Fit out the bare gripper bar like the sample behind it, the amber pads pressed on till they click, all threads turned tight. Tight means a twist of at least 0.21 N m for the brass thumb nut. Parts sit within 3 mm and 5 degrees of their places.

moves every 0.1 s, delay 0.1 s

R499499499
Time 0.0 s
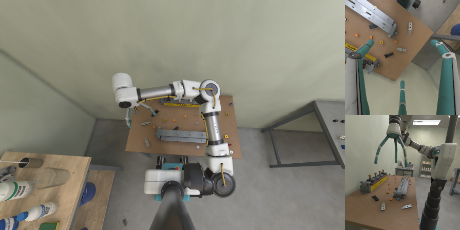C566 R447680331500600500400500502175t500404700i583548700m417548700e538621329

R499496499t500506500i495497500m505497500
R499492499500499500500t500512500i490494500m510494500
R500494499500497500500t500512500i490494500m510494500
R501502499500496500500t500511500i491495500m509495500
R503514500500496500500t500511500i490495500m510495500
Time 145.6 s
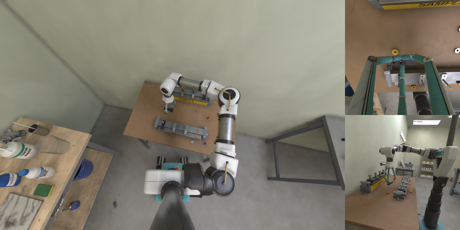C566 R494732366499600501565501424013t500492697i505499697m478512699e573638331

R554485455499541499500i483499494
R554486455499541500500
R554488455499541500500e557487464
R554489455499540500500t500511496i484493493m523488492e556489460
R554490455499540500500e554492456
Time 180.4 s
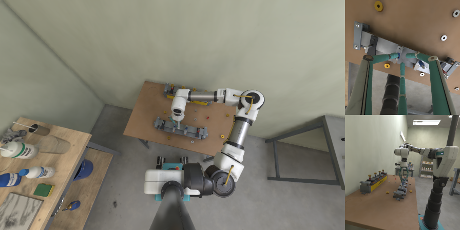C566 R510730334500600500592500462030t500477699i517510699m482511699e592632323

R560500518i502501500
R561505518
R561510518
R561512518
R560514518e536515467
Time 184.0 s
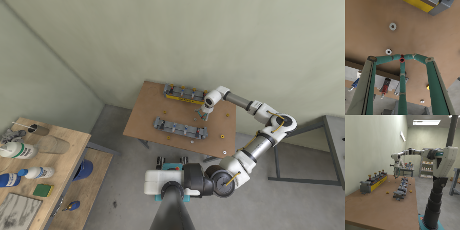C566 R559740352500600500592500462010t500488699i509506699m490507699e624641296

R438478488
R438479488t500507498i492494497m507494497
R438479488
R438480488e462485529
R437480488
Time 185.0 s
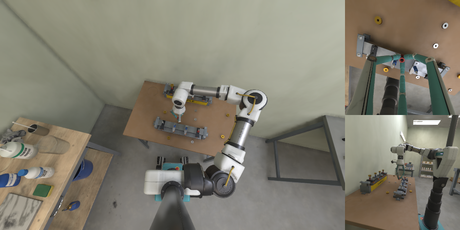C566 R507724343500600500592500462011t500488699i509506699m489506699e592630321

R439484488e449488516
R443486488
R452490490
R462493492i493493497
R477496495
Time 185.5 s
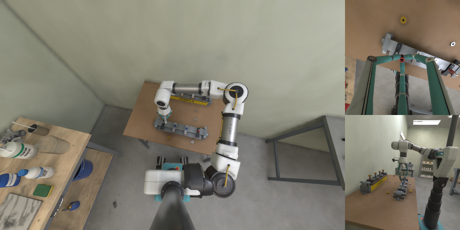C566 R484719338500600500592500462011t500488699i509506699m489506699e571625328

R488498497
hold
hold
hold
R500505499
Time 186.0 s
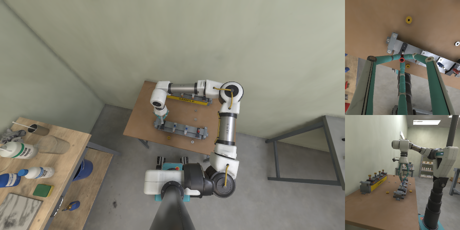C566 R480718338500600500592500462011t500487699i509505699m489506699e567625329

R501511499
R501516499
R500516499
R499513499
R499510499
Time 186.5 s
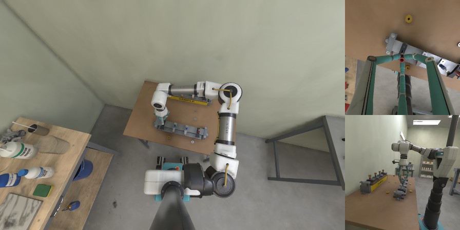C566 R481723338499600500592501462011t500487699i509505699m489506699e567627330

R499510499
R499511499
R499512499
R499510499
R499507499
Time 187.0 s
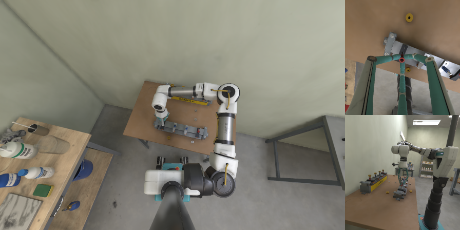C566 R481728338500600500592500462011t500487699i509505699m489506699e566630331

hold
hold
hold
hold
R499505499
R499511499
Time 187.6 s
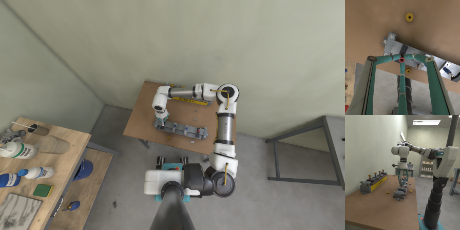C566 R481730338499600500592501462011t500487699i509505699m489506699e566631331

R499516499
R499517499
R499513499m507494497
R499508499
hold
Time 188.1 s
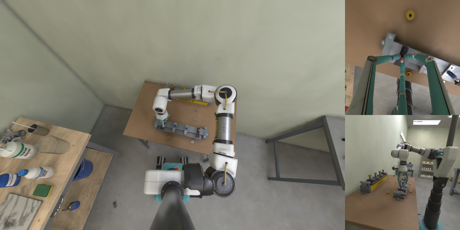C566 R481736338500600500592500462011t500487699i509505699m489506699e565635332

R499501499
hold
hold
Rt500504499i496497499m503497499
R499498499t500501500i500500501m500500501
R499497499t500499500i501500500m499500500
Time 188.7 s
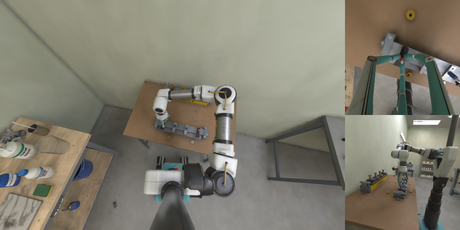C566 R481737338499600500592501462011t500487699i509505699m489506699e565635332

R499495499t500498500i501501500m499501500
R501490500t500498500i502501499m498501499
R505485502500501499500t500497500i503501500
R517484508500502499500t500492500i509505500m493504500e519489494
R531488515500502500500t500487500i513508500m488507500
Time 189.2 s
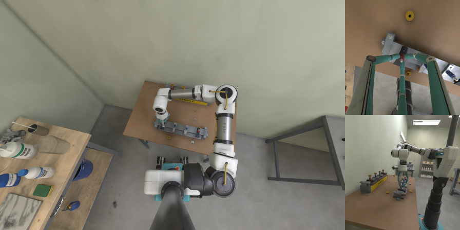C566 R481734338500600500592500462017t500484699i512507699m486507699e566634332

R545494522500503500500m490506501
R554500527500503500500
R559504529500503500500m499501500
R560507530500503499500
R560509530500503499500e545509482
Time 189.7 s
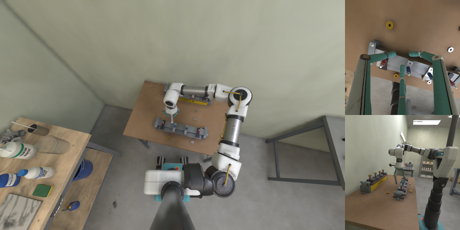C566 R500732347499600500591501458045t500471700i525514699m475514700e582633327

R559511530500503499500e540508482
R559513529500503500500
R559514529500503500500
R559516529
R558517529501503499500
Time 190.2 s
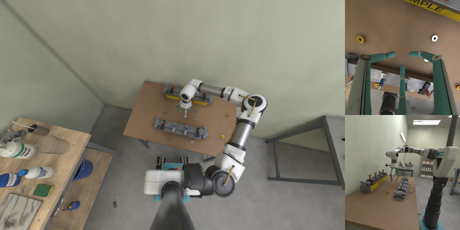C566 R525737360499600499589500454045t500471700i525515699m475514699e599638319

R554520527501503499500
R549521525
R539522519500502500500
R528521514e507512496
R515515507
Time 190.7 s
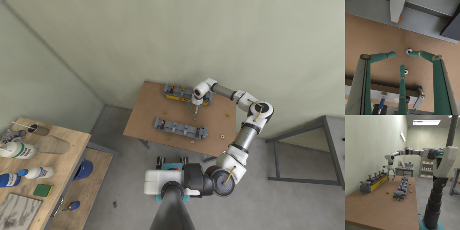C566 R547746372500600500587500451045t500471700i525515699m475514699e608644314

R506507503
R501501500501500499500
hold
hold
hold
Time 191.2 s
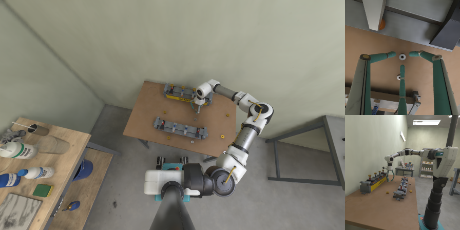C566 R551750374500600500587500450045t500471700i525515699m475514699e608645313

R498505499t500505500i496497500m504498500
R499510498
R499511498t500505500i496497500m504498500
R499507498t500505500i496498500m504498500
Rt500505500i496498500m504498500
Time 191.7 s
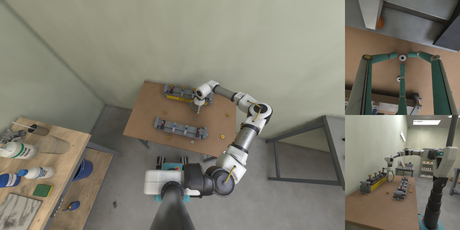C566 R551753374500600500587500450035t500476699i521512699m479512699e608647314

R499500499t500505500i496498500m504498500
Rt500505500i496498500m504498500
Rt500505500i496498500m504498500
Rt500505500i496498500m504498500
Rt500505500i496498500m504498500
